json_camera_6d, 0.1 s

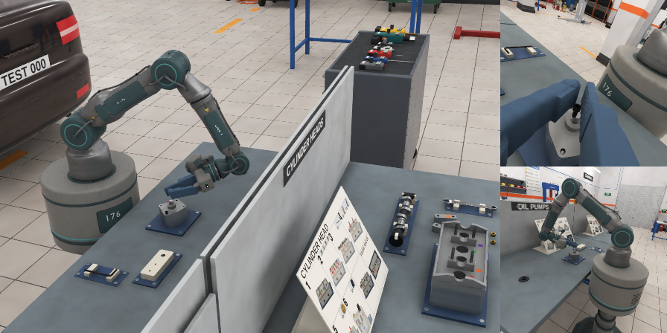R -271 85 1914, -91 40 -7, -26 -47 84, 7. Base. Camera 1076, -4 -88 -46
{"arm": {"position": [-0.271, 0.085, 1.914], "rotation": [-0.306, -0.790, -0.531, -0.263, -0.466, 0.845], "gripper": 0.007}, "base": [0.000, 0.000, 0.000]}

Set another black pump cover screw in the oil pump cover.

{"arm": {"position": [-0.270, 0.076, 1.927], "rotation": [-0.208, -0.809, -0.550, -0.392, -0.446, 0.804], "gripper": 0.000}, "base": [0.000, 0.000, 0.000]}
